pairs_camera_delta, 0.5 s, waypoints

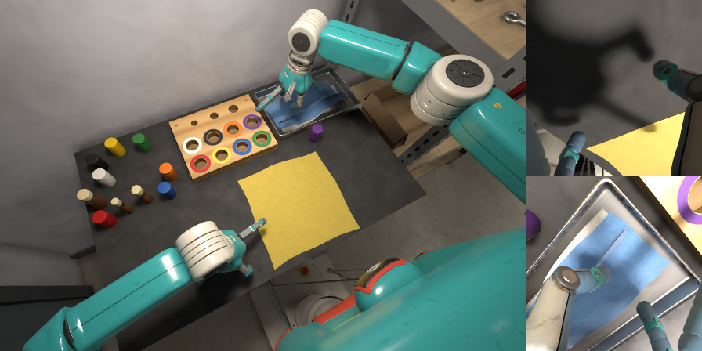R 76 -210 714, -9 41 91, -44 -83 34, 41, tips 0 -14 123, 101 0 103, 0 41 123, -96 0 108. L -70 179 586, 10 29 95, -68 -68 28, 89, tips 0 52 123, 101 0 103, 0 -51 124, -98 0 107. Base. Camera 642, 4 -40 -91

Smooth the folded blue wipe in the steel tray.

R: position x=-4 y=+19 z=+30 rotation rx=-2.1 ry=-3.7 rz=+1.4 grip=+1 thumb thumb_x=+0 thumb_y=+0 thumb_z=+0 index index_x=-1 index_y=+0 index_z=+1 middle middle_x=+0 middle_y=+0 middle_z=+0 ring ring_x=-1 ring_y=+0 ring_z=-1 | L: position x=+0 y=+0 z=+0 grip=-1 thumb thumb_x=+0 thumb_y=-1 thumb_z=+0 index index_x=+0 index_y=+0 index_z=+0 middle middle_x=+0 middle_y=+1 middle_z=+0 ring ring_x=+0 ring_y=+0 ring_z=-1
